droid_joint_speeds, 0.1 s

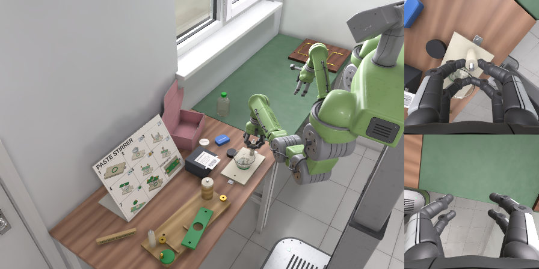R joints 45 -14 54 94 62 -150 89, 386 -501 269, 24 -24 -94, 27 -91 30, 66, tips 19 -41 147, 18 41 147, -18 41 147, -18 -41 146. L joints -43 14 42 38 142 115 -147, 453 -154 100, 0 0 -100, -88 -47 0, 17, tips 19 16 146, 18 -17 146, -18 -5 142, -18 4 141. Torso joints 785. Base. Camera -28 1017 1275, 41 -62 -67, -83 -56 0

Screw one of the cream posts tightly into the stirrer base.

[0.00, 0.01, -0.01, -0.01, 0.00, 0.01, 0.00, 0.48, 0.000, 0.000, 0.000, 0.000, 0.000, 0.000, 0.000, 0.000, 0.000, 0.000, 0.000, 0.000, 0.00, 0.02, -0.01, -0.01, 0.00, -0.01, 0.00, 0.88, -0.001, 0.047, 0.016, 0.000, -0.072, 0.021, 0.000, -0.047, 0.017, 0.000, 0.047, 0.017, 0.000, 0.000, 0.000, 0.00]
